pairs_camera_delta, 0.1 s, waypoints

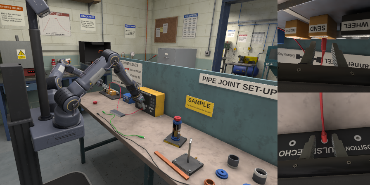R 29 119 1371, 37 76 54, -61 -24 75, 34. L -339 -56 1826, 85 45 26, -12 -30 94, 34. Base. Camera 1401, 3 -96 -28

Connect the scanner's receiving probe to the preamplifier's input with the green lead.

R: position x=-9 y=-16 z=-17 rotation rx=+0.0 ry=-0.1 rz=-0.2 | L: position x=-24 y=-7 z=-31 rotation rx=+0.3 ry=+1.8 rz=+5.7 | base forward=+0 left=+0 turn_left=+0.0
